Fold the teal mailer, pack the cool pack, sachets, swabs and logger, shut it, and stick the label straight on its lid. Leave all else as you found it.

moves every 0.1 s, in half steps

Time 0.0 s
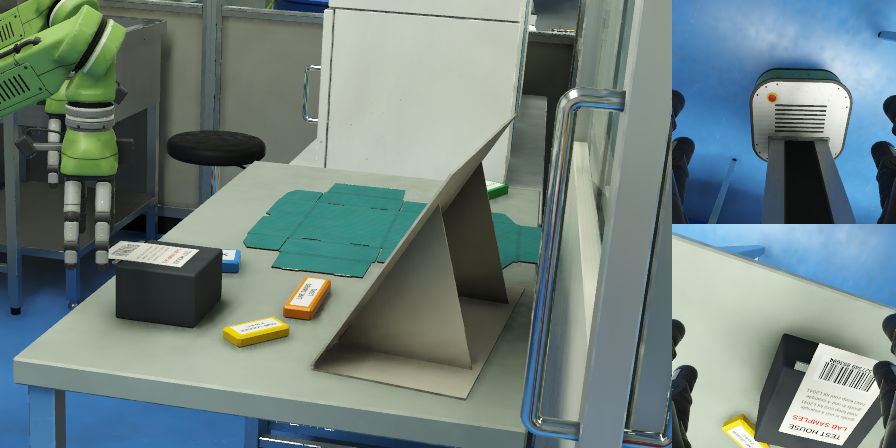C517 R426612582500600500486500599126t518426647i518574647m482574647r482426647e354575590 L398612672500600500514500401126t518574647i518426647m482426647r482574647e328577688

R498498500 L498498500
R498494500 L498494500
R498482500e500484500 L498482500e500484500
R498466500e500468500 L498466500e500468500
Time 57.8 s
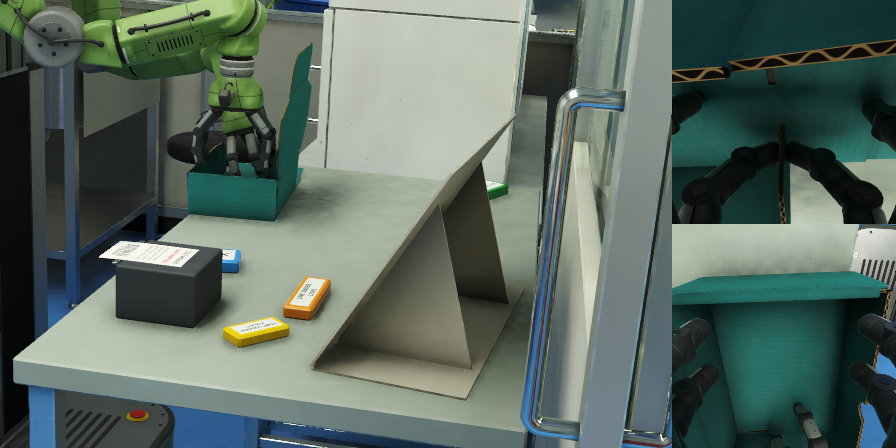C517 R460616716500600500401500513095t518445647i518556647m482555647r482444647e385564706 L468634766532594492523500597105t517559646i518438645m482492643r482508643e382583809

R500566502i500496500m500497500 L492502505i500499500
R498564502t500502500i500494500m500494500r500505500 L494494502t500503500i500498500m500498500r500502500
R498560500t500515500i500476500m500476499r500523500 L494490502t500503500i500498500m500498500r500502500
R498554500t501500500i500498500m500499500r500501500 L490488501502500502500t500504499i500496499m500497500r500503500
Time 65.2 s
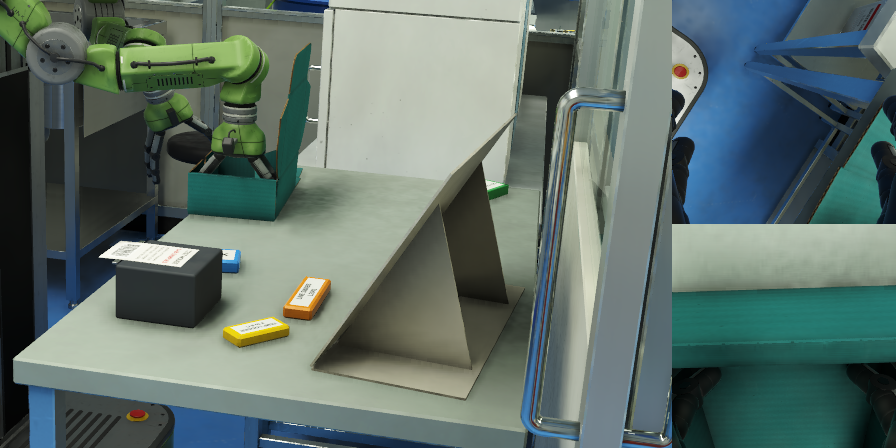C517 R462635716500600501401500512091t519448647i518555646m482554647r482445646e386571706 L429636792533590530586458531126t518574647i518426646m482426647r482574647e375571840

L498560500512556493500
L498560500512556493500
Ri500490502m500496501r500511501 L500558500512554493500
L504554500510550493500
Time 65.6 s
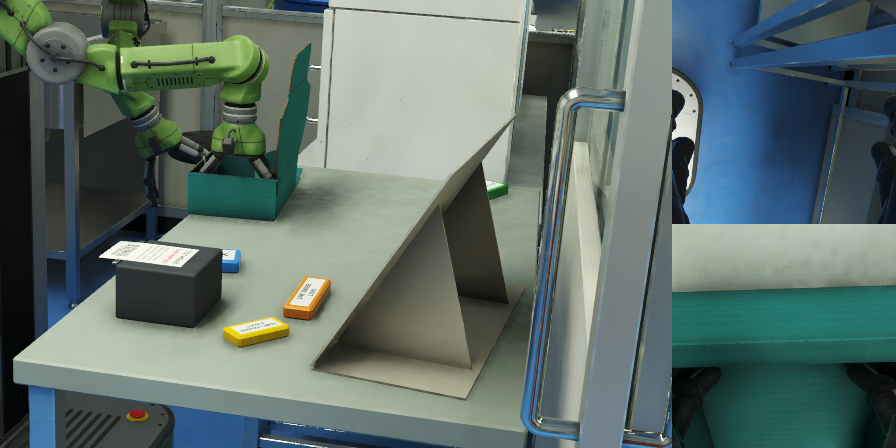C517 R462635716500600501401500512092t519447647i518555646m482554647r482445646e386571706 L429649792548585521588453491126t518574647i518426646m482426647r482574647e386570849

L516544497508542495500
Rr500512501 L538524495504524498500
Ri500489502r500512502 L550500495
Rr500513502 L536470496494500500500
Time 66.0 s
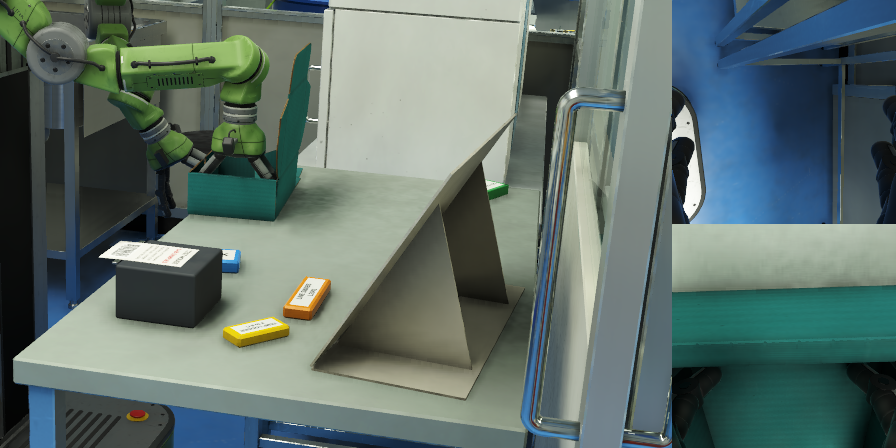C517 R462635716500600501401500512092t519447647i518554646m482554647r482445646e386571706 L437652791552584516584452477126t518574647i518426646m482426647r482574647e378571847

Ri500488502m500495502 L518446495490500501500
R492532497 L509436489488500501500t500501499
Rm500496501r500514501 L505436482484500501500
L504440468480500501500r500506498
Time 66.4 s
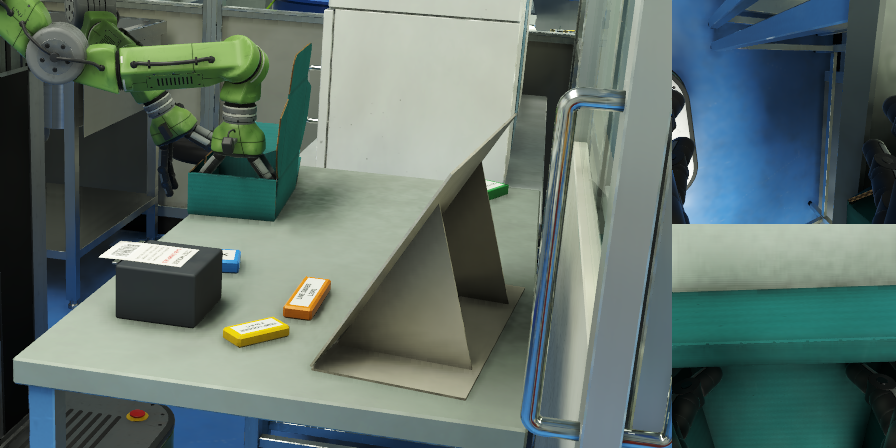C517 R462635716500600501401500513092t519447647i518554647m482553647r482446647e386571706 L437639789551586507585451481126t518574646i518426646m482426647r482569649e369566848

Rr500514501 L503448456478500502500r500508497
L500460446478498504500r500508496
Ri500488502 L500472446480500503500r500507496
Ri500488501r500514501 L502486466488500501500r500506497
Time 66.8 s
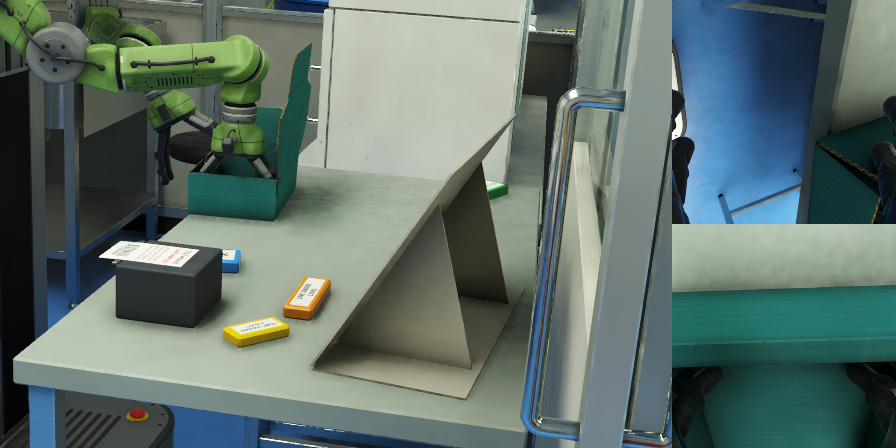C517 R462635716500600501401500513092t519447647i518554647m482553647r482446647e386571706 L437632778550586494586450489126t518574646i518426646m482426647r482574646e370566849

Ri500487501 Le502518504
Le496518502
Rm500495501r500515501 Le496514500
Lr500501500e496514500
Lr500500501
Ri500486502 Lr500499501
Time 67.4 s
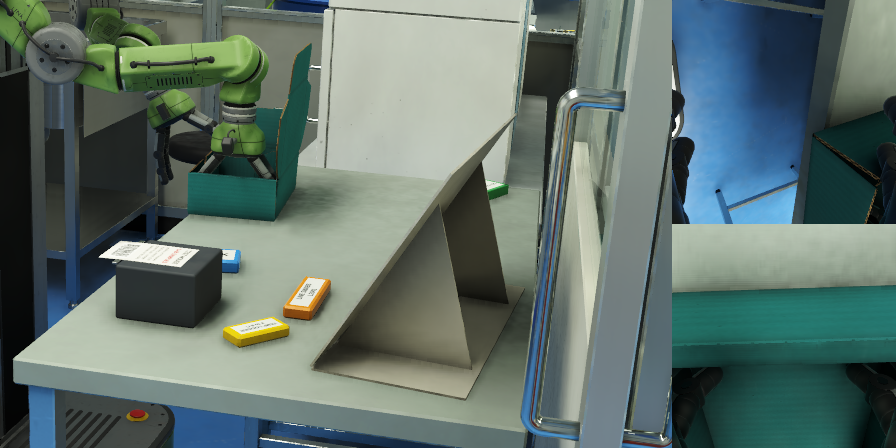C517 R462635716500600501401500513092t519447647i518554646m482553647r482446647e386571706 L437632778550586494586449489126t518574646i518426646m482426647r482578645e371566849

L510494495498496502500t500495500i500504500m500504500r500493501
L531476488492486503500t500490500i500510500m500510500r500487501
Rr500515501 L553458480486478503500t500488500i500512500m500512500r500487500e465530434
Ri500486501 L561452480484472501500t500490500i500511500m500511500r500489500e479534425
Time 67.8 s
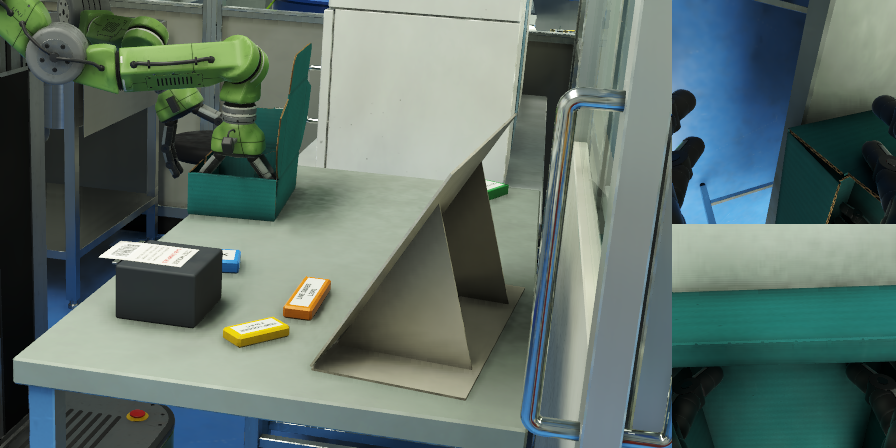C517 R462635716500600501401500513092t519447647i518554647m482553647r482447647e386571706 L443627776550587493587450501113t518564647i518435647m482435647r482565647e366569841

Rm500495500 L561452478486474501500t500497502i500507502m500506502r500493502e501532430
Ri500486501 L556456474490480503500t500485502i500526502m500526502r500474502e522528438
L548464469t500470500i500547496m500547496r500453496e536528447
Rr500516501 L535476457506508500500t500462496i500555488m500556488r500444488
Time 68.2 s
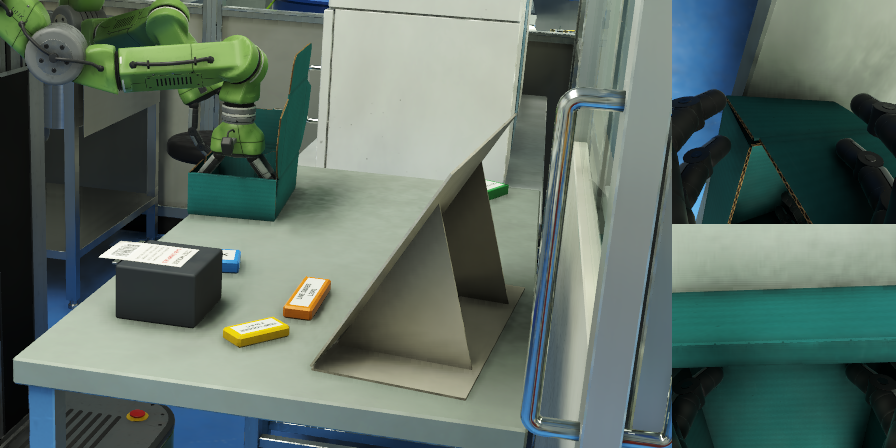C517 R462635716500600501401500513091t519447647i518554646m482553646r482446647e386571706 L454617771550587493586452517068t518546649i518462649m482460649r482539649e369576828

Ri500485502m500495501 L524488448514524499500t500509498i500488498m500490498r500511498
Rm500498501 L516496441516530501500t500523499i500463502m500470498r500534499
R490532497500498500500i500492502m500500501r500509501 L510506441517528507500t500527500i500457503m500457497r500548498
R492534497m500501501r500508501 L508522441513522517500t500511499m500478498r500535494
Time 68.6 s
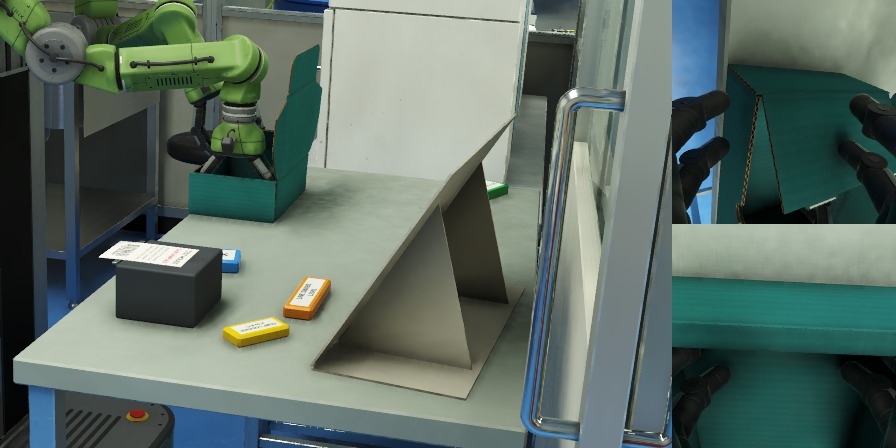C517 R462635716500600501401500513086t519447647i518548646m482549646r482452647e386571706 L457616760547588494588452496087t518554647i518451648m482445647r482556647e380579821

R492534495i500494502m500502501r500507501 L506534445510514527500m500495500r500521495
R490536495i500494502m500502501r500506501 L507540461510506533500m500504501r500509497
R489536493i500495502m500503501r500505501 L508542475512502535500r500501500
Ri500496502r500504501 L505546488514500535500r500488503
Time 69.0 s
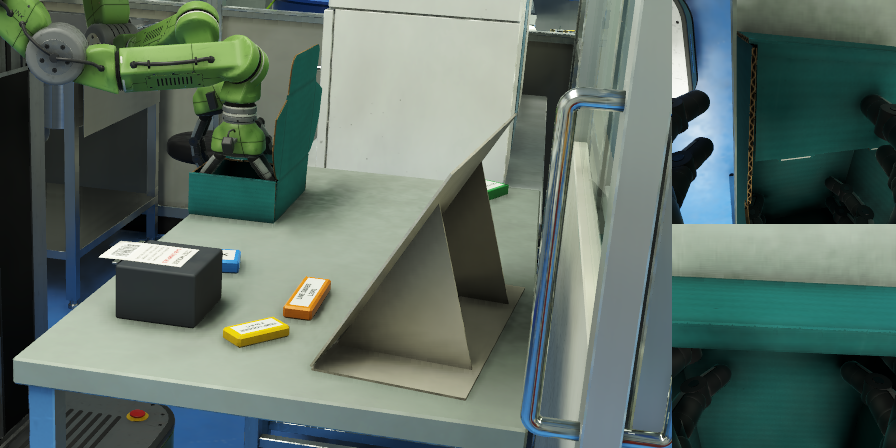C517 R462635716500600501401500513086t519446647i518549646m482549647r482452647e386571706 L457623752527596499596473487101t519559646i518443647m482441646r482575642e391581807

R489538493i500497502m500504500r500503501 L502546498516498535500r500484504
Ri500498502m500505500r500501501 L499546512514498533500r500486504
Ri500498502m500505500r500500501 L500538524510498529500t501496501r500492502
Ri500499502m500506500r500499501 L502520536505498518500
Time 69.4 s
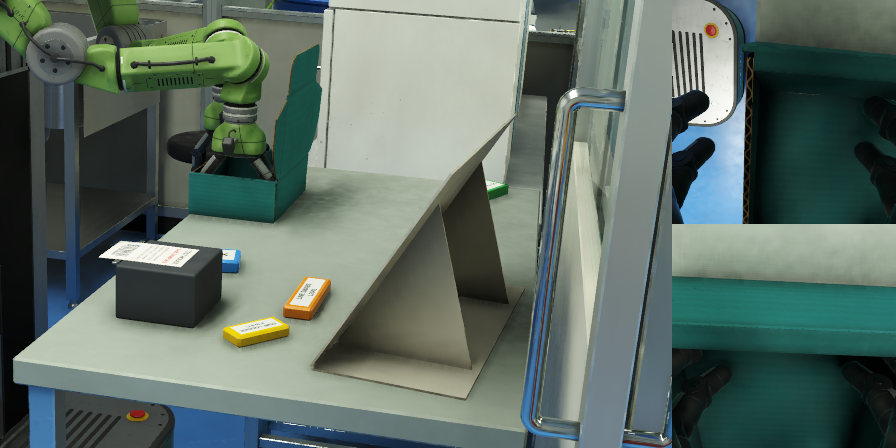C517 R462635716500600501401500513087t519446647i518549646m482550647r482453647e386571706 L456632754504600509599497486102t517560646i518442646m482441646r482560646e398581799

Ri500500502r500497501 L505506542
Rm500506500r500496501 L505506548t504496501
Ri500501503m500504500r500495501 L507504544
Ri500503503r500494501 L506504530t506494501
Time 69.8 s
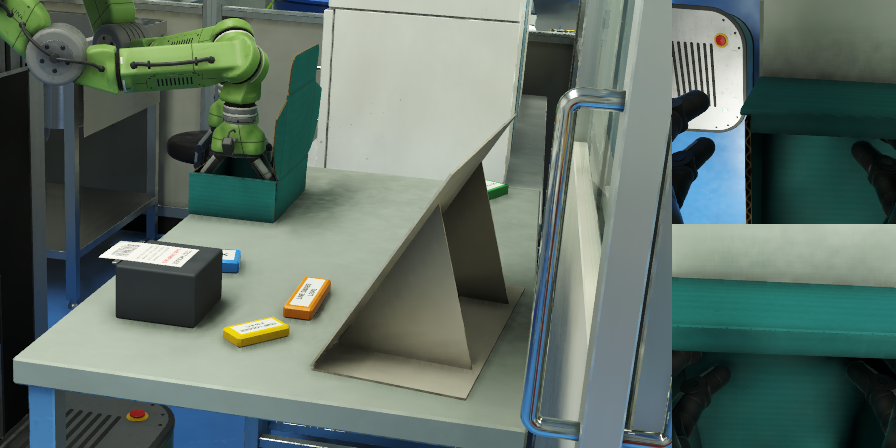C517 R462635716500600501401500513087t519447647i518550646m482554647r482451647e386571706 L457632760502600509599499483101t515559647i518442646m482441646r482559646e396580801

Rr500495501 L505504518t505495500
Ri500501502m500501500
Rr500497501 Lt505497500
Ri500502502m500500499r500497500
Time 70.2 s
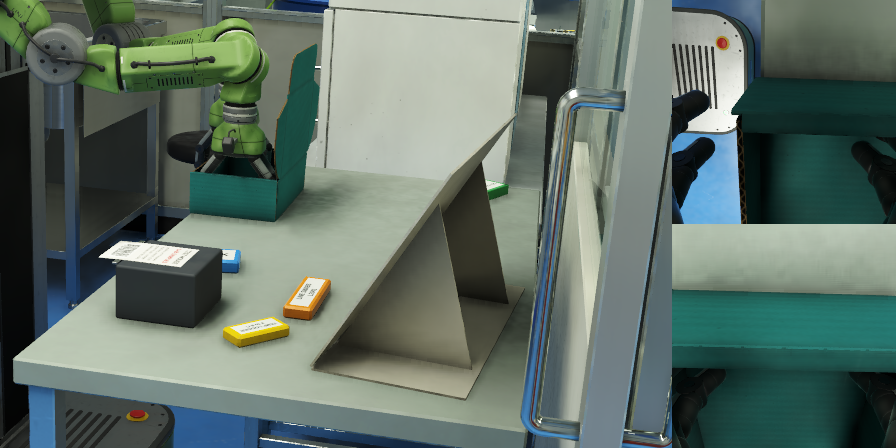C517 R462635716500600501401500513089t519447647i518552647m482555647r482448647e386571706 L457632761502600509599500483099t517557647i518442646m482441646r482559646e396580801

Rm500499499r500496500 Lt505498500
L505506514t505498500
Rm500499500 L505512514t506498500
Ri500503501m500499500 L505518514
Rr500496500 L505524514t506499500
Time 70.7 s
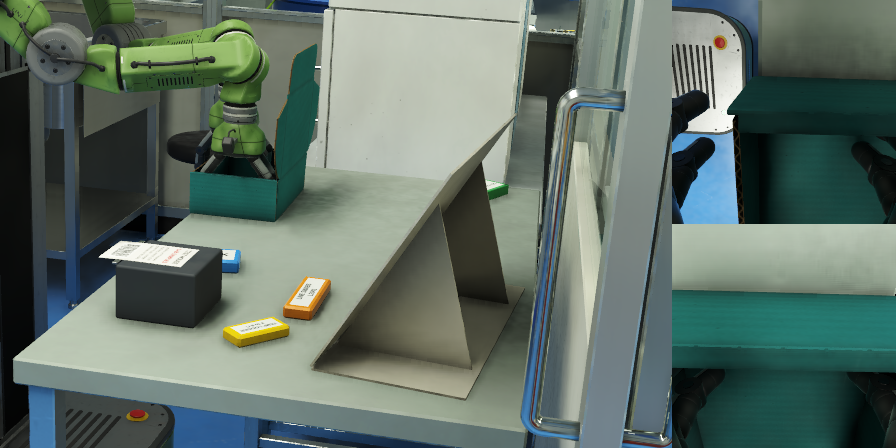C517 R462635716500600501401500513089t519447647i518551647m482554646r482448646e387571706 L457633760503600509598499483098t518556646i518442646m482441646r482559646e396580801

Ri500504501 L507524512502492502500
L518512497502498502500
Ri500505502r500495501 L527496488502502506500t504500501
L525474490503498516500t503503500
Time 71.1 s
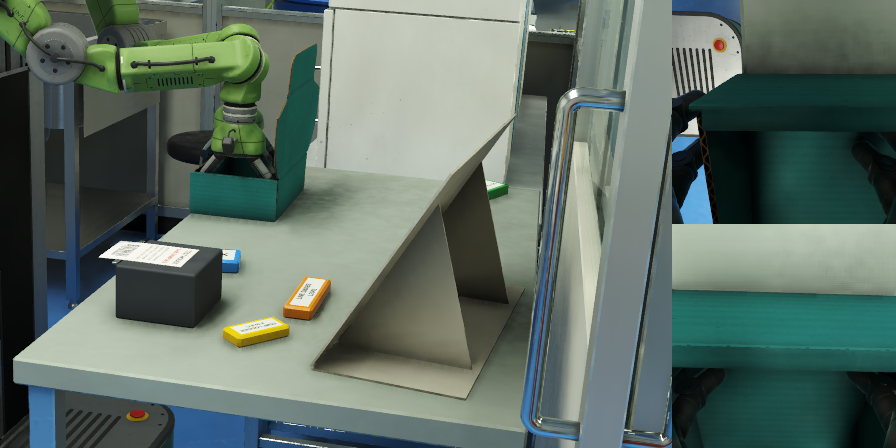C517 R462635716500600500401500513089t519447647i518552646m482554646r482448646e386571706 L460633759500599511598502480096t522554647i518442646m482441646r482559646e399581799

Rm500499501 L518458493502494526500t502505500
Ri500505502 L512452495504494530500t501504500
L512454495504496532500t500504500
Rm500499500r500494500 L514460497506498536500
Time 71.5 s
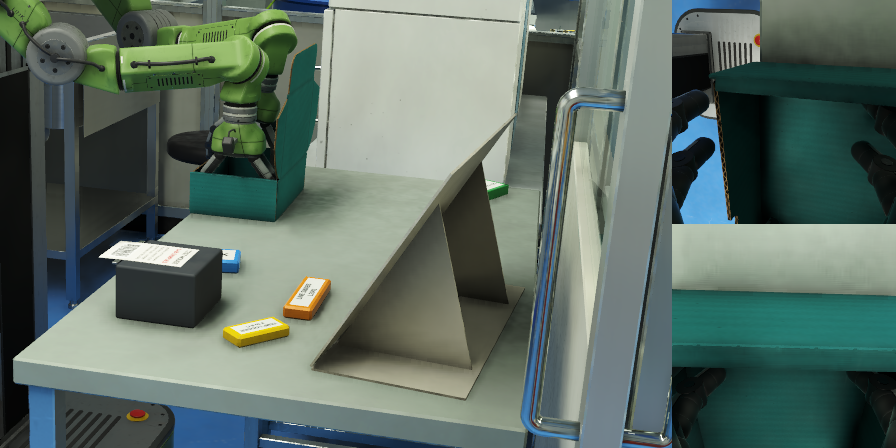C517 R462635716500600500401500513089t519447647i518552647m482554647r482448647e386571706 L461624758477596513595525483100t522559647i518442646m482441646r482559646e410572792

Ri500506501r500493500 L520468499506500534500t499502499
R489538493m500499500e484514497 L530484500503502520500t499501499e552432476
L536496501498508506500t498501499e533460488
L534502506496512500500t498501500
